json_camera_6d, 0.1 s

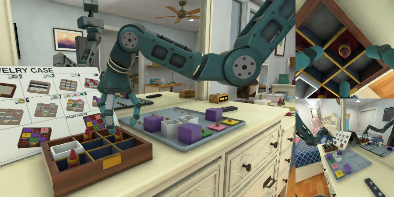R -89 72 488, 1 99 16, 81 8 -58, 76, tips 0 -46 152, 40 23 152, -40 23 152. Base. Camera 238, -2 -99 -15
{"arm": {"position": [-0.089, 0.072, 0.488], "rotation": [0.585, -0.136, 0.799, 0.811, 0.081, -0.580], "gripper": 0.076, "thumb": [0.000, -0.046, 0.152], "index": [0.040, 0.023, 0.152], "middle": [-0.040, 0.023, 0.152]}, "base": [0.000, 0.000, 0.000]}

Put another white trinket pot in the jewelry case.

{"arm": {"position": [-0.068, 0.057, 0.502], "rotation": [0.677, -0.127, 0.725, 0.736, 0.095, -0.670], "gripper": 0.076, "thumb": [0.000, -0.046, 0.152], "index": [0.040, 0.023, 0.152], "middle": [-0.040, 0.023, 0.152]}, "base": [0.000, 0.000, 0.000]}
